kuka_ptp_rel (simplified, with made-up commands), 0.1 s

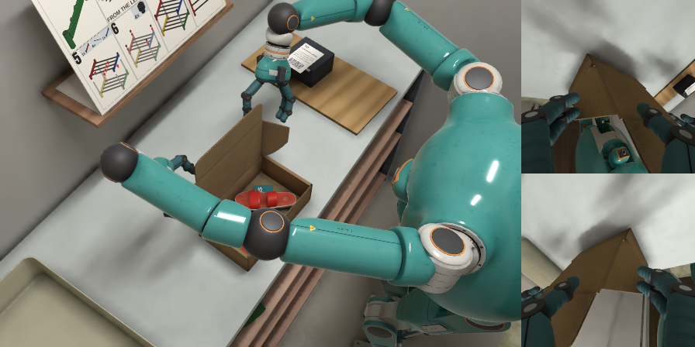R joints 109 58 -60 90 -66 79 11, 532 -43 231, -2 51 -86, -68 -63 -36, 81, tips 0 -49 145, 12 49 147, -12 49 147. L joints 118 50 -81 32 -53 111 -63, 606 229 229, -29 -42 -86, 25 -90 35, 81, tips 0 50 146, 12 -48 147, -12 -48 147. Torso joints 408. Base. Camera 229 743 1195, 21 -53 -82, -93 -37 0

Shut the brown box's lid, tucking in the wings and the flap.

R: PTP_REL {A1 0.36, A2 -0.69, A3 -0.25, A4 0.11, A5 -0.51, A6 -0.47, A7 1.25}
R: GRIP(81.6)
L: PTP_REL {A1 -0.17, A2 0.97, A3 0.32, A4 2.75, A5 0.38, A6 -0.96, A7 1.58}
L: GRIP(81.3)
